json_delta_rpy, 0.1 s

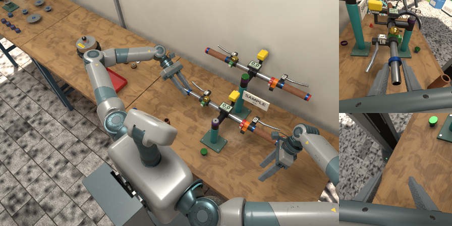R 412 -252 171, -47 19 -86, 83 43 -36, 71. L 510 295 168, -4 -85 -53, -96 -12 26, 33. Base. Camera -108 -372 1279, 34 47 -82, 73 -68 -9

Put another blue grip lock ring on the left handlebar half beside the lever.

{"left": {"position": {"x": 1.9, "y": -13.2, "z": -0.1}, "grip": 0.00}}
